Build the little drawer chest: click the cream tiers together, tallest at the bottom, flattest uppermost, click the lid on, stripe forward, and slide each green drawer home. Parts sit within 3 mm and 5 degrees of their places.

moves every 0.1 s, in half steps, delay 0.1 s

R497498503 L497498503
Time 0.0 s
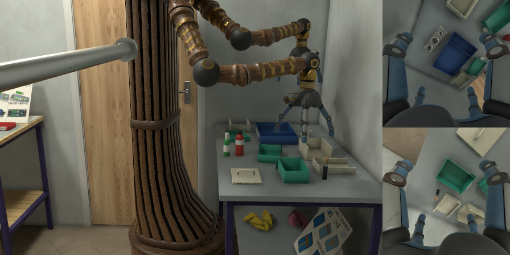C516 R615608619500600500525500597195t500390679i609500679m500609679r391500679e512544601 L646575757500600500474500403195t500610679i610500679m500390679r390500679e557518704

B500498501
B500492504
B501484508
R499498498 B501476513
B502469516
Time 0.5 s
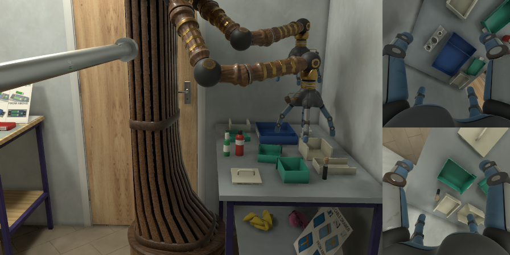C516 R616608617500600500524500597195t500390679i609500679m500609679r391500679e513544598 L645575756500600500476500403195t500610679i610500679m500390679r390500679e557518702

B502463519
B503457522
L500500502 B503453525
B503449527
B503447528
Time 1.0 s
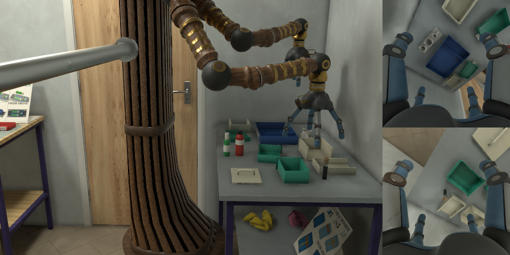C516 R622608606500600500516500599195t500390679i609500679m500609679r391500679e520544580 L639575747500600500484500401195t500610679i610500679m500390679r390500679e556518687

B504445529
B504445528
B504446528
B504449527
B503452525
